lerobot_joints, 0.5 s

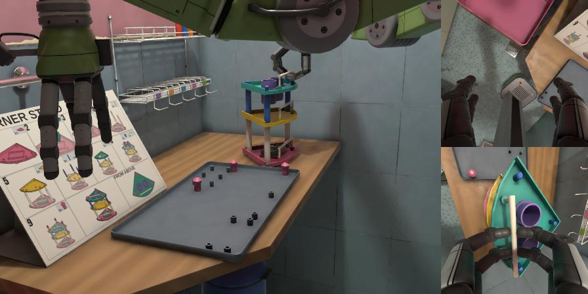R joints 31 -15 75 52 56 -116 -1, 542 -386 263, 41 10 -91, 88 20 42, 6, tips 19 -11 131, 18 10 131, -18 11 131, -18 -11 131. L joints 46 -36 95 56 116 153 -154, 330 451 269, 0 0 -100, 71 -70 0, 126, tips 18 74 147, 18 -74 147, -18 -74 147, -18 74 147. Torso joints 833. Base. Camera -141 731 409, 63 -73 -27, -77 -64 -4
{"right_j1.pos": 30.7, "right_j2.pos": -14.8, "right_j3.pos": 75.5, "right_j4.pos": 52.3, "right_j5.pos": 55.6, "right_j6.pos": -115.8, "right_j7.pos": -1.0, "right_grip.pos": 5, "right_thumb_x.pos": 18.6, "right_thumb_y.pos": -11.5, "right_thumb_z.pos": 130.6, "right_index_x.pos": 18.4, "right_index_y.pos": 10.2, "right_index_z.pos": 130.7, "right_middle_x.pos": -18.4, "right_middle_y.pos": 10.6, "right_middle_z.pos": 130.6, "right_ring_x.pos": -18.4, "right_ring_y.pos": -10.6, "right_ring_z.pos": 130.7, "left_j1.pos": 45.7, "left_j2.pos": -36.5, "left_j3.pos": 94.8, "left_j4.pos": 56.5, "left_j5.pos": 115.8, "left_j6.pos": 153.0, "left_j7.pos": -154.4, "left_grip.pos": 100, "left_thumb_x.pos": 18.4, "left_thumb_y.pos": 74.0, "left_thumb_z.pos": 146.6, "left_index_x.pos": 18.4, "left_index_y.pos": -74.1, "left_index_z.pos": 146.5, "left_middle_x.pos": -18.4, "left_middle_y.pos": -74.1, "left_middle_z.pos": 146.5, "left_ring_x.pos": -18.4, "left_ring_y.pos": 74.1, "left_ring_z.pos": 146.5, "t1.pos": 832.7, "forward.pos": 0.0, "left.pos": 0.0, "turn_left.pos": 0.0}

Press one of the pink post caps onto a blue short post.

{"right_j1.pos": 30.7, "right_j2.pos": -14.8, "right_j3.pos": 75.5, "right_j4.pos": 52.3, "right_j5.pos": 55.6, "right_j6.pos": -115.8, "right_j7.pos": -1.0, "right_grip.pos": 15, "right_thumb_x.pos": 18.6, "right_thumb_y.pos": -18.3, "right_thumb_z.pos": 130.6, "right_index_x.pos": 18.4, "right_index_y.pos": 17.7, "right_index_z.pos": 130.5, "right_middle_x.pos": -18.4, "right_middle_y.pos": 18.1, "right_middle_z.pos": 130.4, "right_ring_x.pos": -18.4, "right_ring_y.pos": -18.2, "right_ring_z.pos": 130.6, "left_j1.pos": 45.7, "left_j2.pos": -36.4, "left_j3.pos": 94.8, "left_j4.pos": 56.5, "left_j5.pos": 115.8, "left_j6.pos": 153.0, "left_j7.pos": -154.4, "left_grip.pos": 100, "left_thumb_x.pos": 18.4, "left_thumb_y.pos": 74.0, "left_thumb_z.pos": 146.6, "left_index_x.pos": 18.4, "left_index_y.pos": -74.1, "left_index_z.pos": 146.5, "left_middle_x.pos": -18.4, "left_middle_y.pos": -74.1, "left_middle_z.pos": 146.5, "left_ring_x.pos": -18.4, "left_ring_y.pos": 74.1, "left_ring_z.pos": 146.5, "t1.pos": 832.8, "forward.pos": 0.1, "left.pos": 0.1, "turn_left.pos": 0.0}
